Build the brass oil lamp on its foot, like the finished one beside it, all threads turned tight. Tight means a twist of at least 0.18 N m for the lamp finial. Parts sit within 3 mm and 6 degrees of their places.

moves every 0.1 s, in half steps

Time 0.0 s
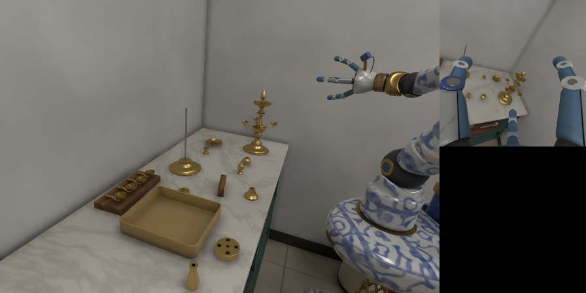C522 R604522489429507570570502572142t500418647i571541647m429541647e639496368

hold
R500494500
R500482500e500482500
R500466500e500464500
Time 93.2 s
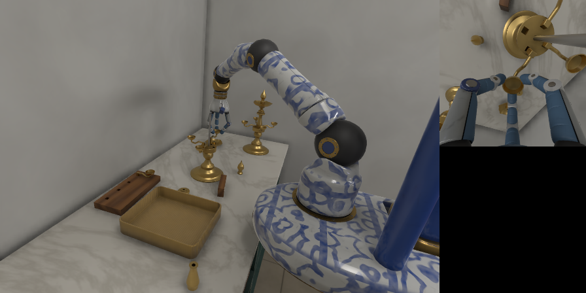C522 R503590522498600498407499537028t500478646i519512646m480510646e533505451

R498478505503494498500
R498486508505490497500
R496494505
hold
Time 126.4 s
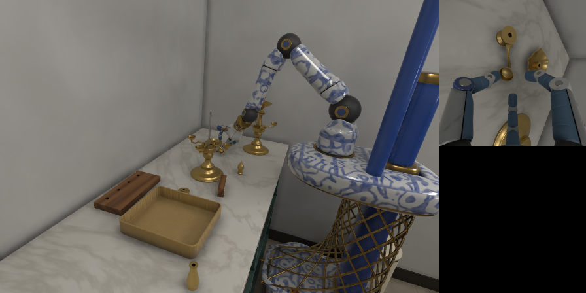C522 R514621560459577550533462586048t500468647i528516646m472516646e569496526

R492506502510536535500
R491506500509530532500
R494504501508526527500
R497502502507518521500
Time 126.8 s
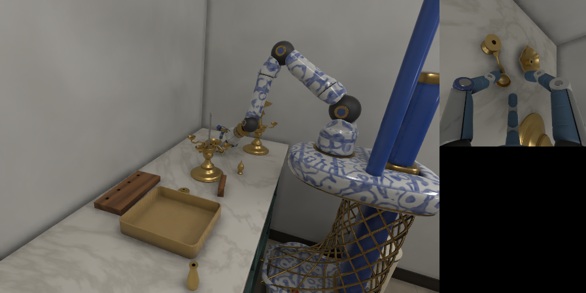C522 R513621561456564563558467574048t500468647i528516646m472516646e565504529

R497502499506512515500
hold
R500502500501502502500
hold
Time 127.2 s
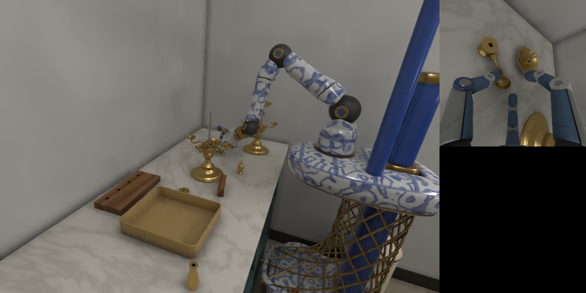C522 R513622561455561566563469571048t500468647i528516646m472516646e563506529

hold
hold
R498502501
R497508504502500499500
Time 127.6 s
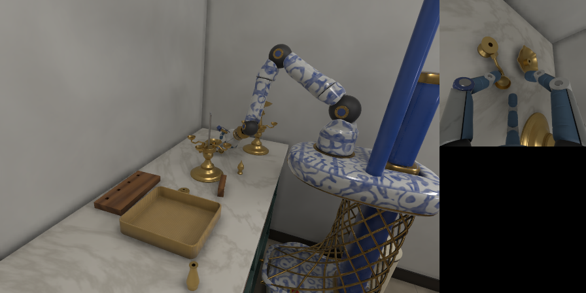C522 R512622561455561566563469571048t500468647i528516646m472516646e563507530

R498512505503500496500
R499512503
R499510503501500497500
R500510504
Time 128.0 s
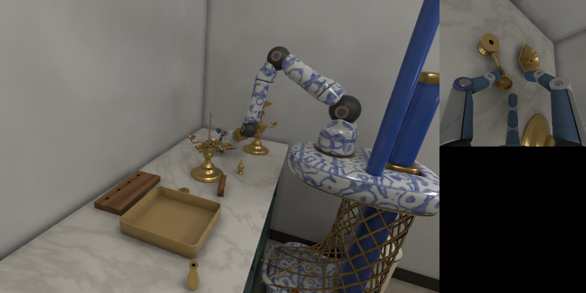C522 R512625562457561567562466571048t500468647i528516646m472516646e562509530

R498510505501500497500
R498510505503500496500
R499510503
R499510503
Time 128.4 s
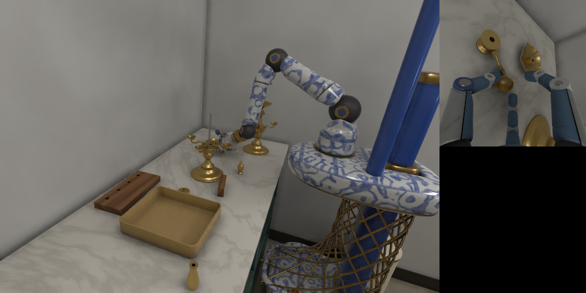C522 R512627563458561567561465571048t500468647i528516646m472516646e560511530

R498510505502500499500
R497510506
R494510506
R496508505
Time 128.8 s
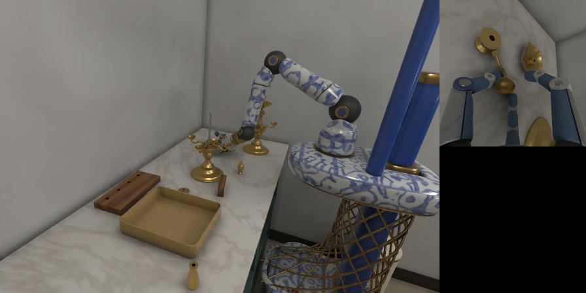C522 R511629564458560568561464570048t500468647i528516646m472516646e559513530

R497508506
R497508504
R498508501
R502508499
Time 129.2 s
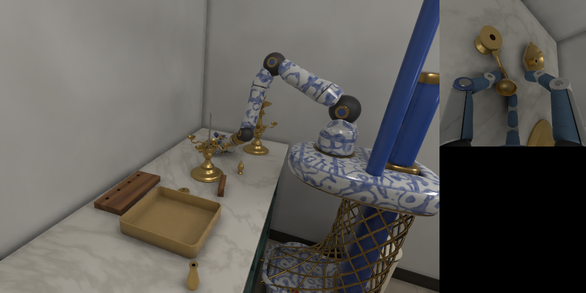C522 R510631565458560568561464570048t500468647i528516646m472516646e559515531

R503508498
R503508496
R502508495
R500498500m497499501
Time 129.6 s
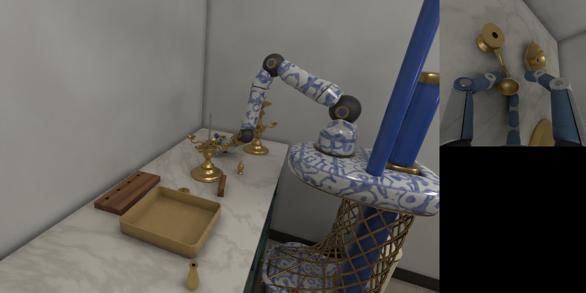C522 R511632564458560568561464570046t500469646i528516646m475518646e558516531

Rm496498501
R499498503m496498501
hold
hold
